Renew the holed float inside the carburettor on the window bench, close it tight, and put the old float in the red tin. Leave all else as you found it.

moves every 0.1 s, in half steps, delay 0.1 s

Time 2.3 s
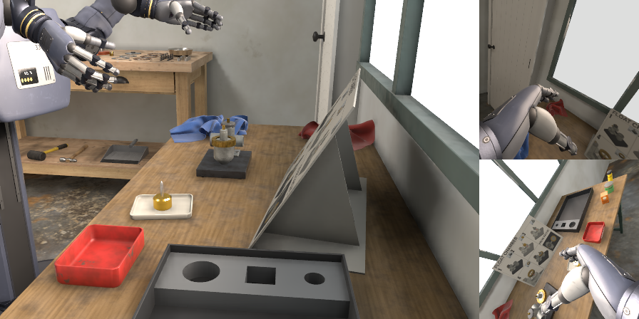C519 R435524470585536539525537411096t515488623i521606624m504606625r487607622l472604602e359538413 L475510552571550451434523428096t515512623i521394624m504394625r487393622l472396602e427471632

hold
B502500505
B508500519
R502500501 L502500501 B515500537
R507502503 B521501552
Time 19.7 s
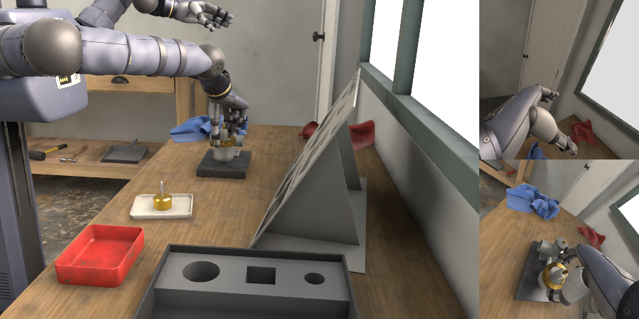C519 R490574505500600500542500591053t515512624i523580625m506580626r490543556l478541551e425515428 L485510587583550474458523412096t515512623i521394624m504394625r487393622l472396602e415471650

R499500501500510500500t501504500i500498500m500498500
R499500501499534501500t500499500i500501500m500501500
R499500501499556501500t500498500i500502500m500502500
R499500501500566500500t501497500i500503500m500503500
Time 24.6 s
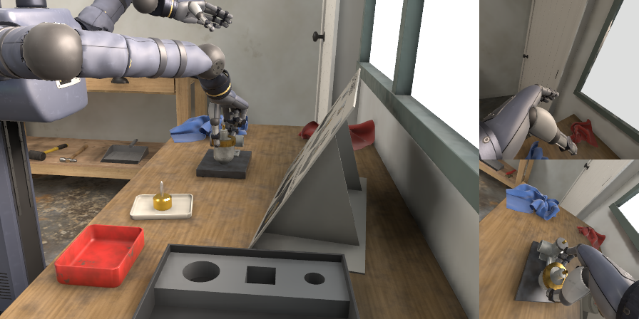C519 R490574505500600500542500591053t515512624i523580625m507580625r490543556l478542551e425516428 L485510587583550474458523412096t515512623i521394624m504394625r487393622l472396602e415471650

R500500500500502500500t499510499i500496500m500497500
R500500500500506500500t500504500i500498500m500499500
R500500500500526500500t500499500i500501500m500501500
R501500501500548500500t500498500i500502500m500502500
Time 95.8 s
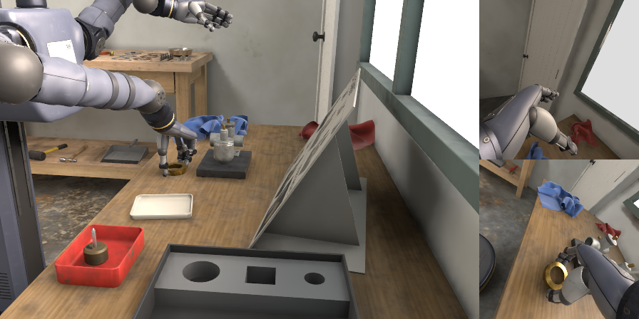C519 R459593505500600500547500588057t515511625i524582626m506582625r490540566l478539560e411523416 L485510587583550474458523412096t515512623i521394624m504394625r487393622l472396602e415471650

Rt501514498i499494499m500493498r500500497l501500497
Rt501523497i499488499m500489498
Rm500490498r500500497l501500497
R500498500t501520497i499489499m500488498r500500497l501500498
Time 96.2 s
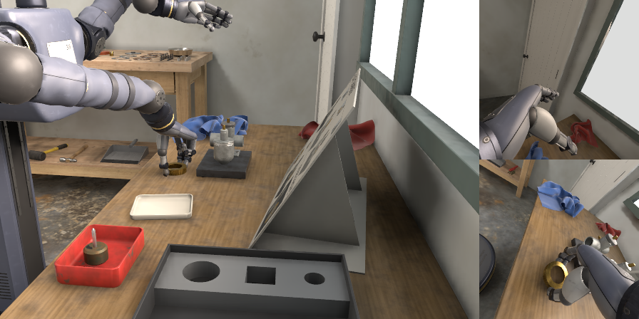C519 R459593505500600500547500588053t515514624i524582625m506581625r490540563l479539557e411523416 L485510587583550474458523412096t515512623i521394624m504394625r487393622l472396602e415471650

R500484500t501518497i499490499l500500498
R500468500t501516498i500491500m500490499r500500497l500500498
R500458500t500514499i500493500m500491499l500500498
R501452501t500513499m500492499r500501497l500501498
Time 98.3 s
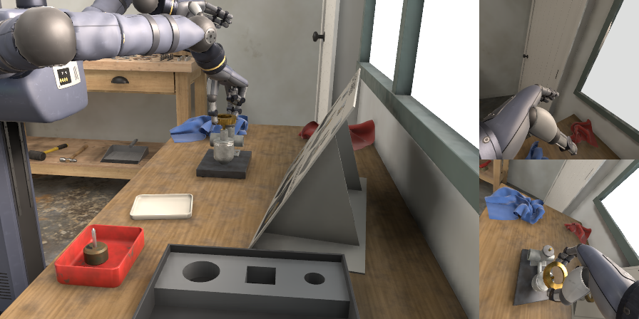C519 R490561505500600500558500581053t515513624i524581626m506581625r490543556l478542551e423511427 L485510587583550474458523412096t515512623i521394624m504394625r487393622l472396602e415471650

Re497458508
Re497458511
Re495456512
Re495460512
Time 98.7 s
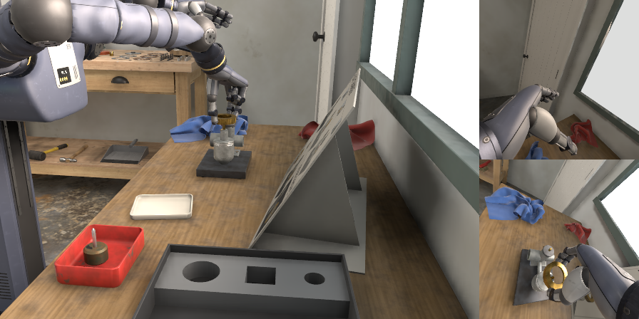C519 R490561505500600500558500582053t515513624i524581626m506581625r490543556l478542551e422502428 L485510587583550474458523412096t515512623i521394624m504394625r487393622l472396602e415470650

hold
hold
hold
hold
hold
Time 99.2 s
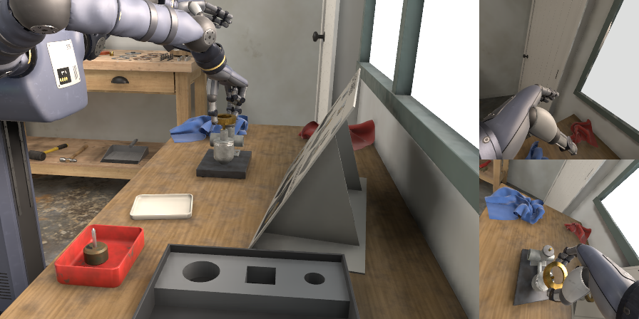C519 R490561505500600500558500582053t515513624i524581626m506581625r490543556l478542551e422497430 L485510587583550474458523412096t515512623i521394624m504394625r487393622l472396602e415471650

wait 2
R501512499
R500528497500502500500
R500538497
R500540497
R500534500
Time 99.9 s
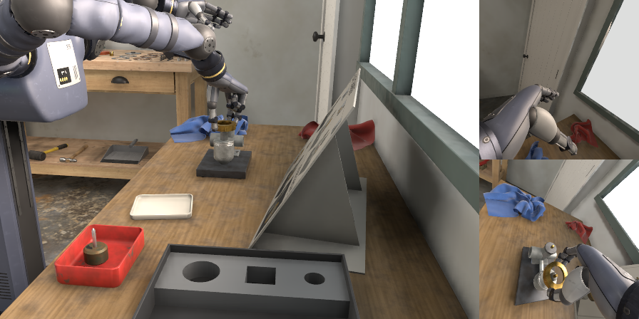C519 R490567504500600500559500581053t515513624i524581626m506581625r490543556l478542551e423501430 L485510587583550474458523412096t515512623i521394624m504394625r487393622l472396602e415471650

R500530500
R500526500
R500520500
R500510500
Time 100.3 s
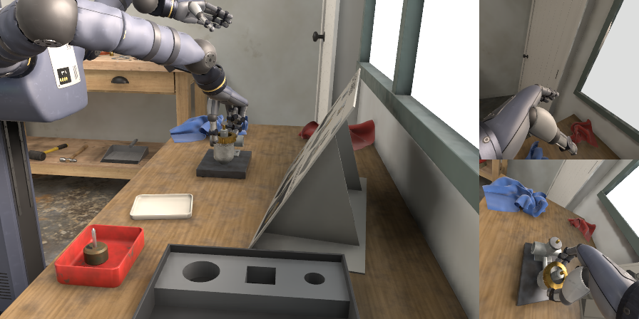C519 R490573504500600500559500581053t515513624i524581626m506581625r490543556l478542551e424503430 L485510587583550474458523412096t515512623i521394624m504394625r487393622l472396602e415471650

R500502500
hold
hold
R500502500500526500500t501510499i499496500e498464513
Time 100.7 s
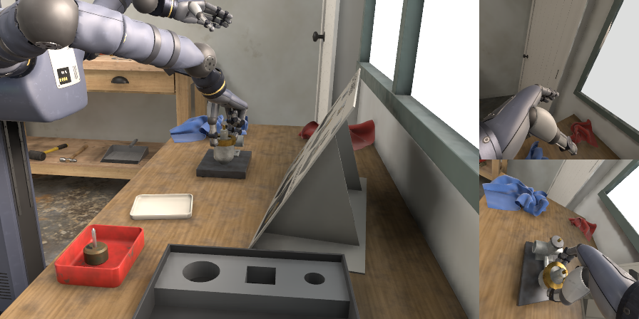C519 R490574504500600500559500581053t515513624i524581626m506580625r490543556l478542551e424503430 L485510587583550474458523412096t515512623i521394624m504394625r487393622l472396602e415471650

R500502500500550500500
R500502500500556500500
R500502500499554501500t501511499e503456530
R500502500500556503500e506492513
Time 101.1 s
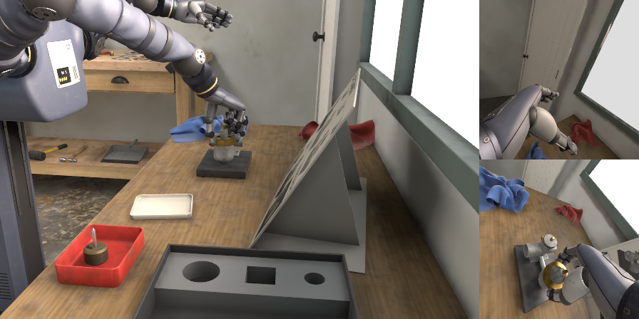C519 R490574504500600499585501553053t515513624i524581626m506580625r490543556l478542551e423491436 L485510587583550474458523412096t515512623i521394624m504394625r487393622l472396602e415471650

R500502500501558501500e511518503
R500502500500570500500
R500502500499586499500
R501502501499598499500
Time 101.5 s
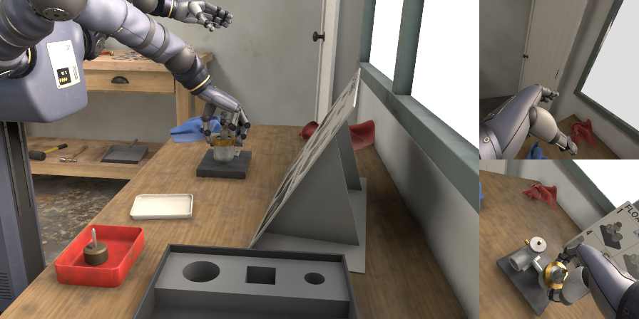C519 R490574504499600500599501512053t515513624i524581626m506580625r490543556l478542551e425493437 L485510587583550474458523412096t515512623i521394624m504394625r487393622l472396602e415471650

R501502501499606501500e545492580
R503502500499610501500
R503502500499610501500e543502593
R500502500499610501500
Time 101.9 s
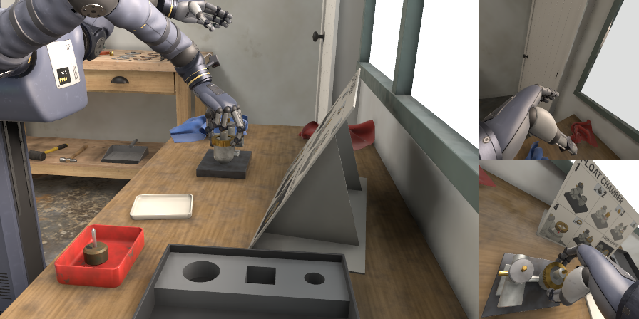C519 R490574504500600500579500439053t514512624i523580626m506580625r490543556l478542551e434492452 L485510587583550474458523412096t515512623i521394624m504394625r487393622l472396602e415471650

R500502500499612501500
R500502500499612501500e528532574
R500502500500610503500
R500500500501598501500t503511499i499498499m501496499
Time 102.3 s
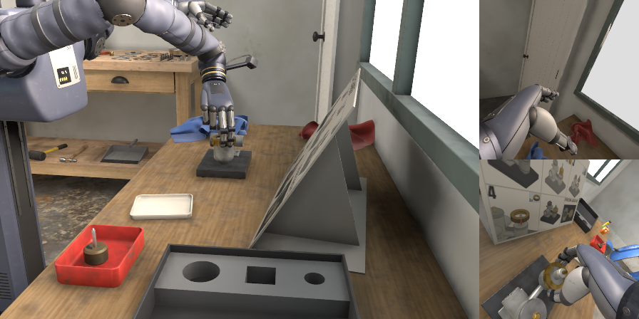C519 R490574504500600500498500400053t513512624i523580626m506580625r490543556l478542551e443498472 L485510587583550474458523412096t515512623i521394624m504394625r487393622l472396602e415471650

R500502500501578501500
R500502500500550503500i499497500m501495499
R500500500500522503500t504512499i500496500m500494499
R500500500501506501500
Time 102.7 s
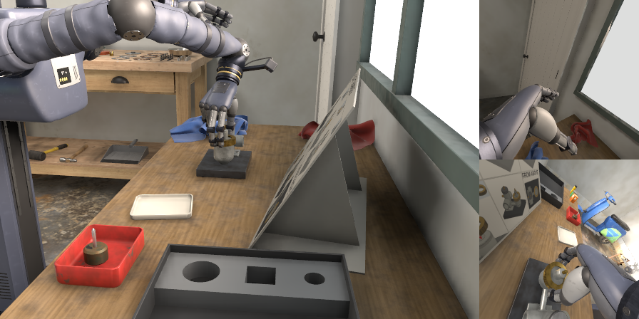C519 R490574504500600499461499408053t514512624i523581625m506580625r490543556l478542551e445503476 L485510587583550474458523412096t515512623i521394624m504394625r487393622l472396602e415471650

Rt504513499
Rt503512500
R500502500t502506500i500498500m500497500
R499502501501498501500t500499500i500501500m500501500
R497502503501476501500t500498500i500502500m500502500e495484494
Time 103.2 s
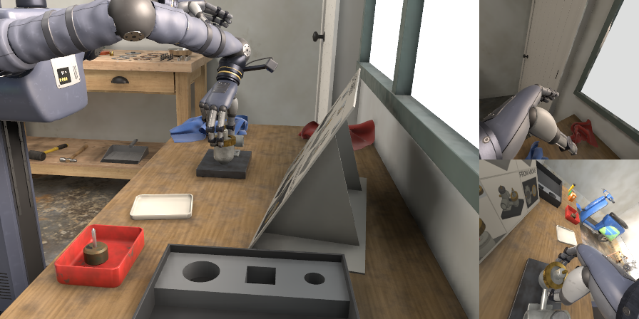C519 R490574504500600500460500408053t514512625i523581625m506581625r490543556l478542551e445504476 L485510587583550474458523412096t515512623i521394624m504394625r487393622l472396602e415471650

R497502503501444501500t500497500i500503500m500503500
R499502501500418500500t500496500i500504500m500504500
R499500501500400500500t500496500m500504500r500499502l500499502e481462455
R499500501501392501500r500499504l500499503e478472436
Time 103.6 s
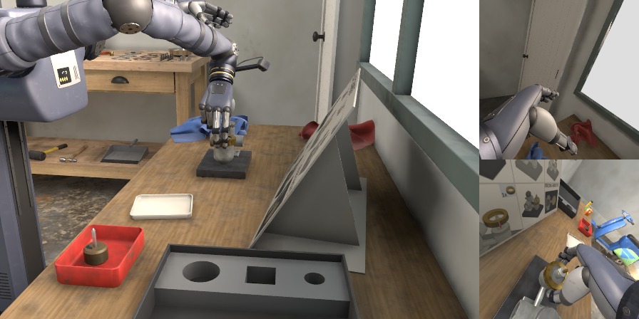C519 R490575505500600500506500400062t514509624i523585626m506585625r490543556l478542551e442497470 L485510587583550474458523412096t515512623i521394624m504394625r487393622l472396602e415471650

R499498499501392501500t501499500r500497505l500499503e476490419
R499498499500394500500r500499506l501498505
R500500500501392499500r500500504l501499503
R500500500503392500500r500501503l500500503e457498410
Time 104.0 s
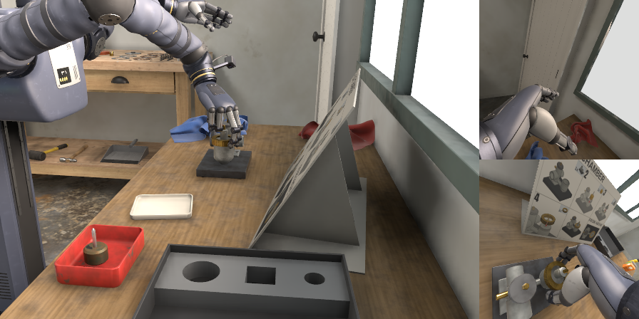C519 R490574505499600499570500428065t515507624i523586626m506587625r490540561l478540555e438495457 L485510587583550474458523412096t515512623i521394624m504394625r487393622l472396602e415471650

R499500499501392501500r500500502l500500502
R499500499500398500500e456510424
R501500499501410499500r500499501
R501500499503418500500r500499501l501500501
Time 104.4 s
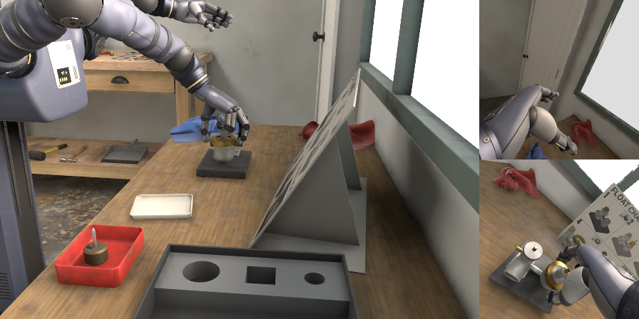C519 R490574505499600499600501501065t515507624i523586626m506587625r490541565l478540558e428496439 L485510587583550474458523412096t515512623i521394624m504394625r487393622l472396602e415471650

R501500499501426501500r500500501
R501500499501434501500
R501500499503438500500l500499501
R503500500503438500500e500560476
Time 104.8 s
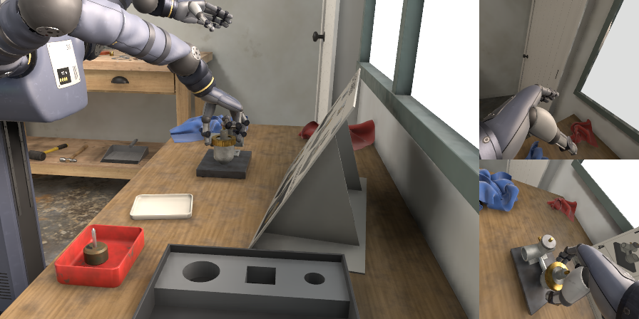C519 R489574505499600499584501555065t515507624i523586626m506587625r490540566l479540559e424499432 L485510587583550474458523412096t515512623i521394624m504394625r487393622l472396602e415471650

R501500499501436499500e505584479
R500502497500440500500
R500500497500462500500
hold
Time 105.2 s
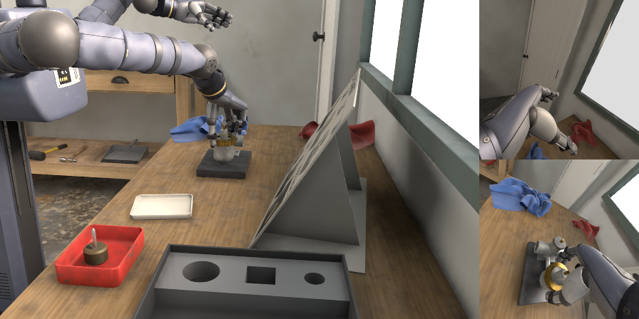C519 R490575505500600500551501586065t515507624i523586625m506587625r490540566l478539560e424513428 L485510587583550474458523412096t515512623i521394624m504394625r487393622l472396602e415470650

hold
hold
Rt500505500i500496500m500495500
hold
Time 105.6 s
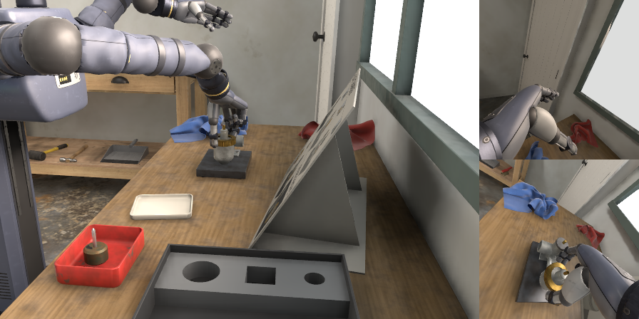C519 R490574505500600500545500589064t515507624i523586626m506587625r490540566l478539560e425514428 L485510587583550474458523412096t515512623i521394624m504394625r487393622l472396602e415470650

Ri500495500m500495500
Rt500499500i501500500m500499500
Rt500508500i500497500m500497500r500500499l501500499
Rt501520498i499492499m500492498r500500497l501500497
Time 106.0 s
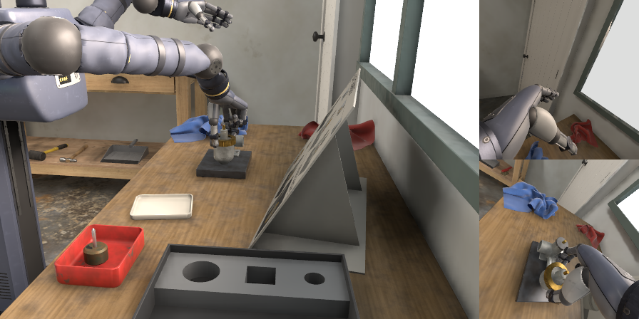C519 R490574505500600500545500589057t515510624i524582626m506582625r490540566l478539560e425514428 L485510587583550474458523412096t515512623i521394624m504394625r487393622l472396602e415470650

Rt502531494i499486498m500487496
Rt502528495i499488499m500487497r500500497l501500497
R501500501500506500500t501526495m500487497r500500497l501500497
R501500501500530500500t500521496i499490499m500489498e494470500
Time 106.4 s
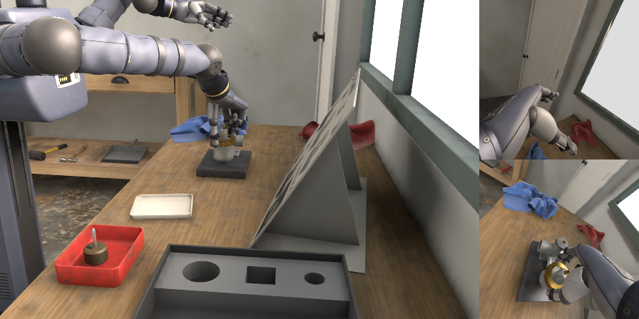C519 R490574505500600500547501588052t515513625i524579625m506580625r490540562l479539556e425514428 L485510587583550474458523412096t515512623i521394624m504394625r487393622l472396602e415470650

R501500501500554500500t500517498i499493499m500492499r500500497l500500498
R500500500500564500500t500513498i500495499m500494499l500500498
R500500500500564500500t500511499i500497499m500495499r500501497l500501498
R500500500500566500500t501508500i500497500m500495500e505482512
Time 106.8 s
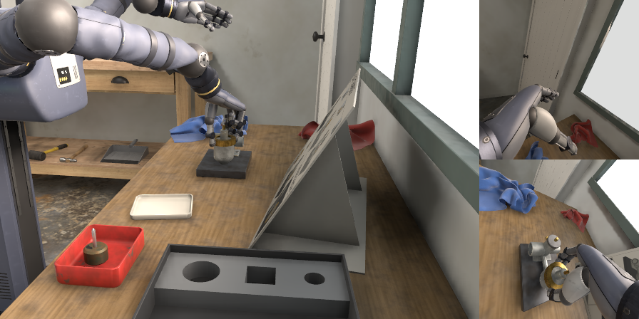C519 R490574505499600500576501565053t514513624i524580625m506581625r490540559l479539553e423506428 L485510587583550474458523412096t515512623i521394624m504394625r487393622l472396602e415470650

R500500500500570500500m500495499l500501499
R500500500500578500500i499496500r500501499l500501499
R500500500500588500500t502511499i499495500m500493499
R500500500499598501500t501512498i499493499m499492498r499501499l500501499e542486562
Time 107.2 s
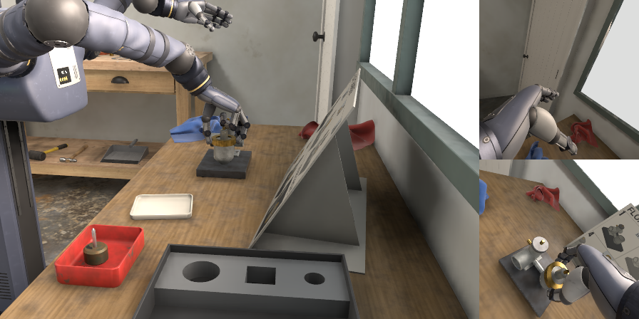C519 R490574505500600500600500507053t515513625i524581625m507581625r490541557l479541552e428503435 L485510587583550474458523412096t515512623i521394624m504394625r487393622l472396602e415470650

R500500500499604501500t501513498r499501499l500501499
R500500500499608501500e549492588
R497500500499610501500t501512499i499494500m500493499r500501499
R497500500497610500500e541510592
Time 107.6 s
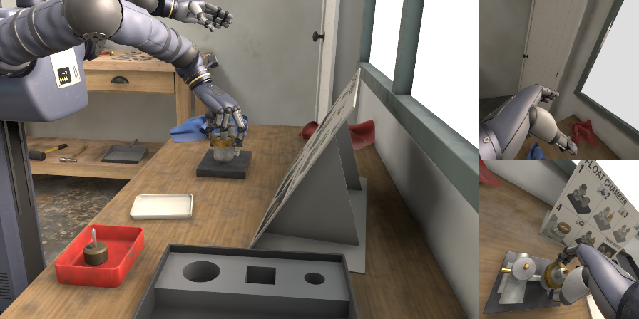C519 R490574505500600501574501433053t516513624i524580625m506581625r490542556l478542551e438501452 L485510587583550474458523412096t515512623i521394624m504394625r487393622l472396602e415470650

R497500500499610501500t500511499
R497500500500610500500t499510499e528526574
R497500500499608501500i499494499e522520569
R496500501499600501500e515504567
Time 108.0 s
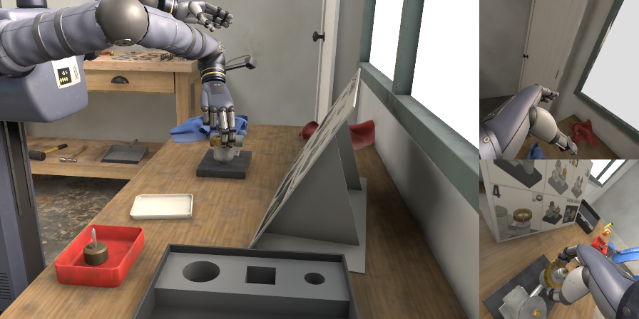C519 R490574505500600500512500401053t516513624i524581626m506581625r490543556l478542551e443505464 L485510587583550474458523412096t515512623i521394624m504394625r487393622l472396602e415471650

R496500501500588500500e507490558
R497500503500556500500
Re501496516
hold
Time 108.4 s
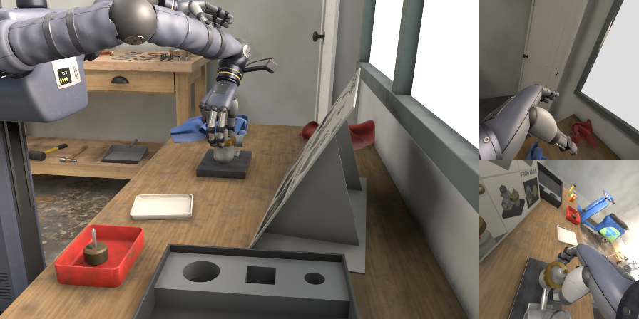C519 R490575505500600499459499409053t517513624i524581625m506581625r490543556l478542551e446505476 L485510587583550474458523412096t515512623i521394624m504394625r487393622l472396602e415471650

hold
R499500501t498509499i499496500m500495499
R500500500503490500500t499504500i500498500m500498500
R500500500503462500500t500499500i500501500m500501500
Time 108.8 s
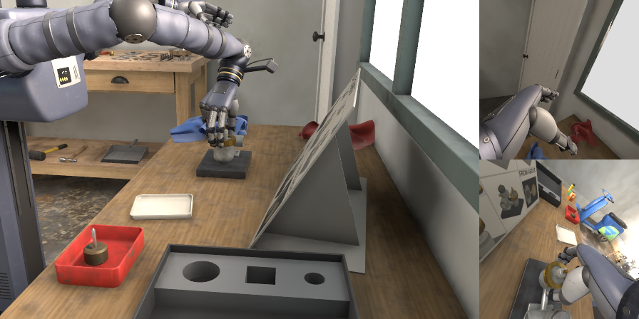C519 R490574505500600499460499408053t517513624i524581625m506581625r490543556l478542551e446504476 L485510587583550474458523412096t515512623i521394624m504394625r487393622l472396602e415471650

R500500500501430499500t500498500i500502500m500502500
R500500500500408500500t500497500i500503500m500503500e484462461
R500500500500396500500t500496500i500504500m500504500
R500498500500392500500t499496500r500499502l500499503
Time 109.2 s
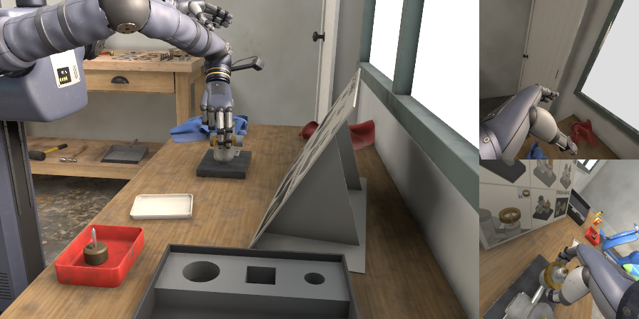C519 R490575505500600500514500401059t517510624i524584625m506584625r490543556l478542551e444500471 L485510587583550474458523412096t515512623i521394624m504394625r487393622l472396602e415470650

R499500499501392499500r500498506e468470424
R499500499501392499500l501498506
R499500499500392500500e460490413
R500498500500392500500t499500500r500500502l500500503
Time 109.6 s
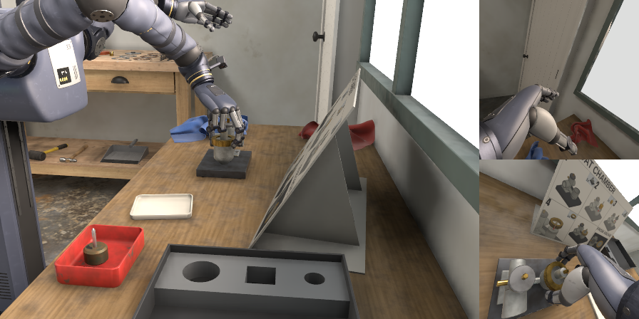C519 R490575505500600500582500443065t516507624i524586625m506586625r490541562l478540556e437494456 L485510587583550474458523412096t515512623i521394624m504394625r487393622l472396602e415471650

R500498500503394500500r500500502l500500502e454508412
R499500499503404500500r500500502l500500502
R500500497501414499500r500500502e466504450
R501502499501422501500r500500502
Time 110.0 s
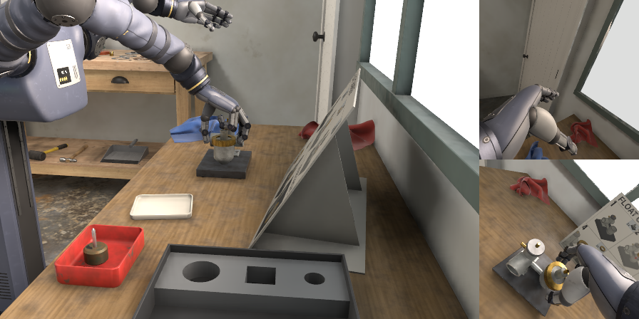C519 R490575505500600499597500523065t515507624i524586625m506586625r490541564l478539559e426495436 L485510587583550474458523412096t515512623i521394624m504394625r487393622l472396602e415470650

R503498500501432501500e483502478
R503500497503438500500
R504498499501440499500e495548470
R503498500501438499500e501588465
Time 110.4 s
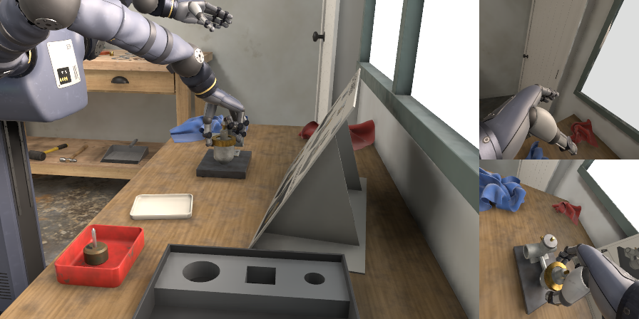C519 R490574505500600500575501566065t515507624i524586625m506586625r490541566l478540559e424500431 L485510587583550474458523412096t515512623i521394624m504394625r487393622l472396602e415470650

R501500499501434499500e506604473
R500502497501444499500e509588489
R499500499500468500500
R500500500500490500500
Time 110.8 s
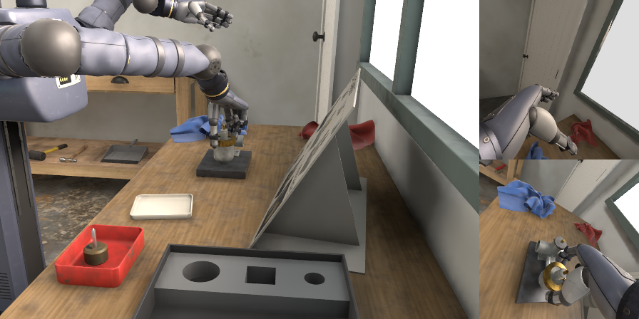C519 R490574505500600500547500588065t515507624i524586625m506586625r490541566l478540559e424515428 L485510587583550474458523412096t515512623i521394624m504394625r487393622l472396602e415471650

hold
hold
Rt500505500i500495500m500495500
hold
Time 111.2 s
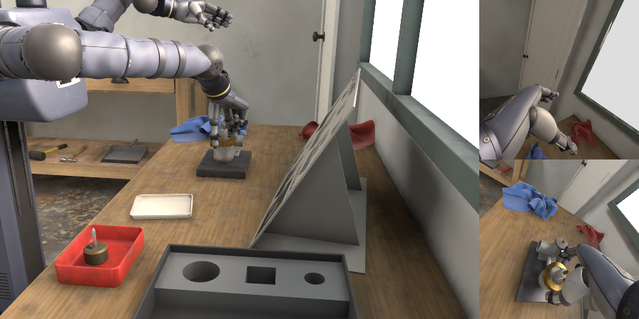C519 R490575505500600500545500589063t515508624i524585625m506585625r490541566l478540559e425516428 L485510587583550474458523412096t515512623i521394624m504394625r487393622l472396602e415471650

Ri500495500m500495500
Rt500499500i500499500m500499500
Rt500507500i499497500m500497499
Rt501519498i499492499m500492498r500500497l501500498
Rt502529495i499486499m500487497
Rt502526495i499488498m500489497r500500497l501500497
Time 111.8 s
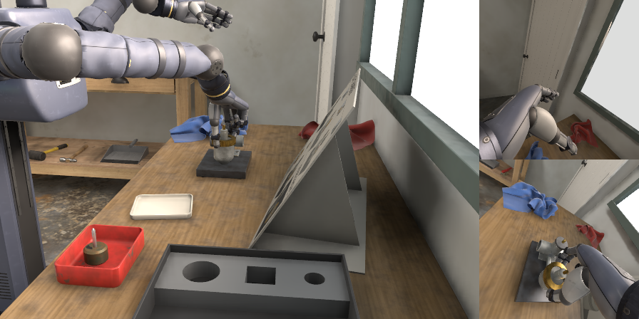C519 R490575505500600500545500589053t515512624i524580625m506580625r490541564l479540558e425516428 L485510587583550474458523412096t515512623i521394624m504394625r487393622l472396602e415471650

R500498500500510500500t502524496i499487499m500488498r500500497
R500498500500538500500t501519497i499490499m500491499l500500498
R500500500500560500500t501515498i499492499m500493499r500500497l500500498
R499500501500568500500t501512499i499494499m500495499l500501498
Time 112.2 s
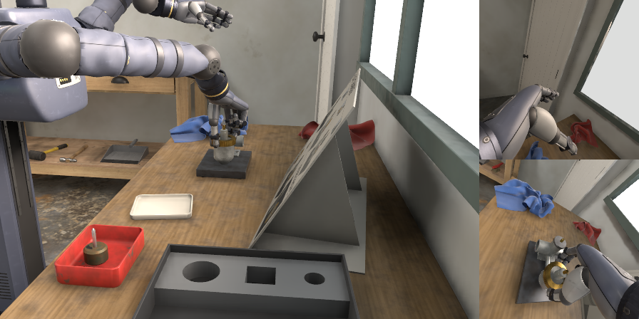C519 R490575504500600500556500583052t515513624i524579625m506579625r490540561l479540556e424514427 L485510587583550474458523412096t515512623i521394624m504394625r487393622l472396602e415471650

R499500501499568501500t501509499i499495499m500496499r500501497l500501498
R499500501499570501500t501507500i499496500m500497500l500501498e509484513
R499500501500576500500m500496500
R500500500500584500500r500501499
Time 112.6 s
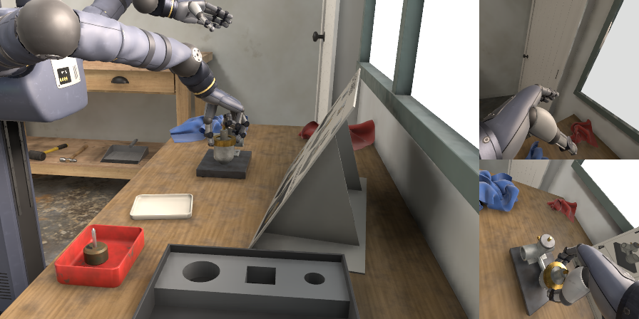C519 R490575505500600500589500545053t514512624i524580625m506580625r490541558l478541553e424507429 L485510587583550474458523412096t515512623i521394624m504394625r487393622l472396602e415470650

R500500500499594501500t502511499i499494500m500494499l500501499e539486553
R499500501499602501500t502512499r500501499
R499500501499608501500i499494499e551490581
R500500500499610501500t502511499r499501499
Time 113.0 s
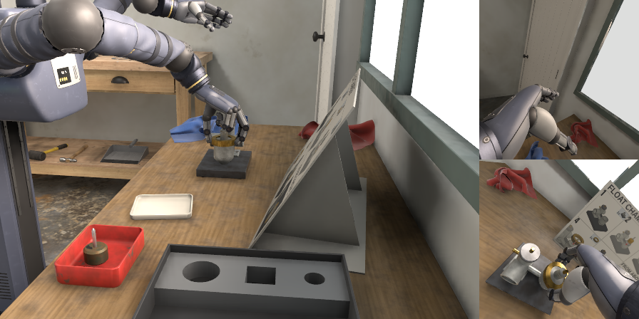C519 R490574504500600501598500479053t515512625i524580626m506580625r490542557l478542552e432506438 L485510587583550474458523412096t515512623i521394624m504394625r487393622l472396602e415470650

R499500501499610501500e546506590
R499500501499610501500
R500500503499610501500e532520581
R499500501500610503500e525506582
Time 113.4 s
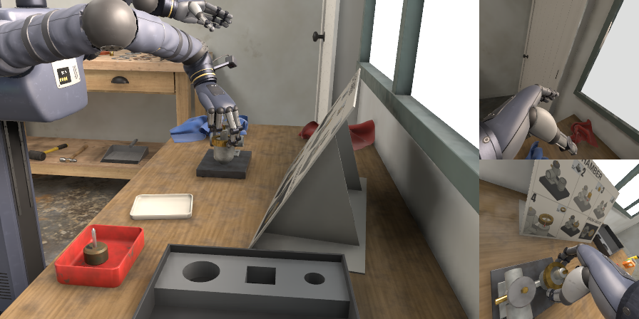C519 R490574504501600501551500414053t515511625i524580625m506580625r489543556l478542551e441507456 L485510587583550474458523412096t515512623i521394624m504394625r487393622l472396602e415470650

R499500501500606503500e515480583
R499500501500598503500e508474576
R500498503500576503500
R500498503501540501500e504502526
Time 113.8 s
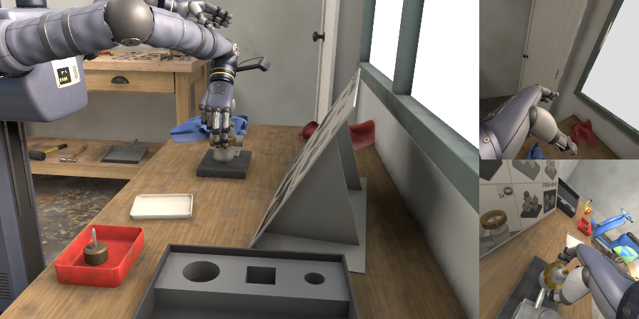C519 R490575504501600500476500403053t514512625i524580625m506580625r489543556l478542551e445505473 L485510587583550474458523412096t515512623i521394624m504394625r487393622l472396602e415470650

hold
Rt503509499l500500499
hold
Rt502506500i500497500m500497500
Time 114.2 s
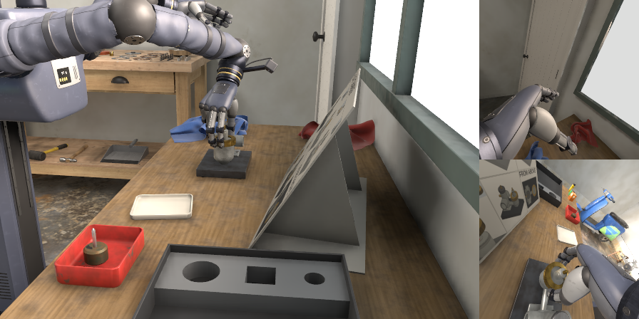C519 R490574504500600499460500409053t514512624i524580625m506580625r489543556l478542551e446505476 L485510587583550474458523412096t515512623i521394624m504394625r487393622l472396602e415471650

R500500500501498501500t500501500i500499500m500499500l500500501
R500500500501484501500t500499500i500501500m500501500
R500500500501454501500t500498500i500503500m500503500
R500500500501426501500t500497500i500504500m500504500
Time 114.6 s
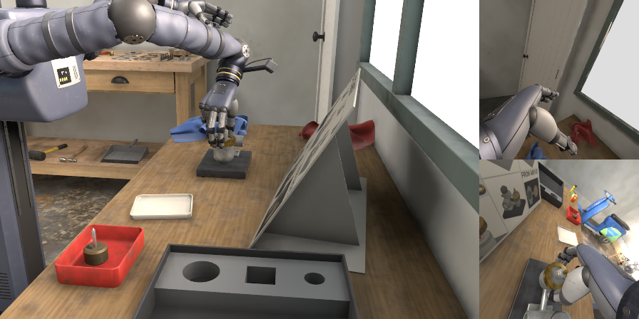C519 R490575504500600500468500405056t514510624i524581625m506582626r489543556l477542551e445504474 L485510587583550474458523412096t515512623i521394624m504394625r487393622l472396602e415471650

R497498500500406500500t500495500i500505500m500505500r500499501l501500501e483462457
R497498500500394500500t500497500r500500503l501499503
R497500500500392500500r500498506l501498505
R499500499500392500500t501500500r500499503l500499503e468474424
